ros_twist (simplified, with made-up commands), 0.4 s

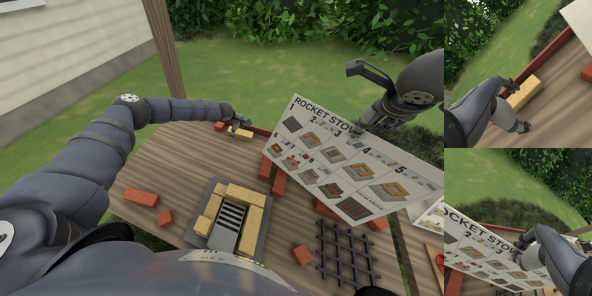R 481 -298 1159, -1 0 -100, 77 -64 -1, 0, tips 14 38 124, 24 50 125, 5 51 125, -10 43 56, -22 42 51. L 665 50 896, -2 0 -100, -93 36 2, 77, tips 15 0 125, 24 -93 126, 6 -93 126, -10 -40 66, -21 -39 59. Base. Camera 124 15 1465, 59 12 -80, 21 -98 0

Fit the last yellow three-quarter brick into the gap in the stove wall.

right_twist: {linear: {x: 0.000, y: 0.000, z: 0.000}, angular: {x: 0.00, y: 0.00, z: 0.00}}
right_gripper: {position: 0.000}
right_thumb: {thumb_x: 0.000, thumb_y: 0.000, thumb_z: 0.000}
right_index: {index_x: 0.000, index_y: 0.000, index_z: 0.000}
right_middle: {middle_x: 0.000, middle_y: 0.000, middle_z: 0.000}
right_ring: {ring_x: 0.000, ring_y: 0.000, ring_z: 0.000}
right_little: {little_x: 0.000, little_y: 0.000, little_z: 0.000}
left_twist: {linear: {x: 0.100, y: -0.033, z: -0.036}, angular: {x: 0.00, y: 0.00, z: 0.42}}
left_gripper: {position: 0.077}
left_thumb: {thumb_x: 0.000, thumb_y: 0.000, thumb_z: 0.000}
left_index: {index_x: 0.000, index_y: 0.000, index_z: 0.000}
left_middle: {middle_x: 0.000, middle_y: 0.000, middle_z: 0.000}
left_ring: {ring_x: 0.000, ring_y: 0.000, ring_z: 0.000}
left_little: {little_x: 0.000, little_y: 0.000, little_z: 0.000}
cmd_vel: {linear: {x: 0.000, y: 0.000}, angular: {z: 0.000}}
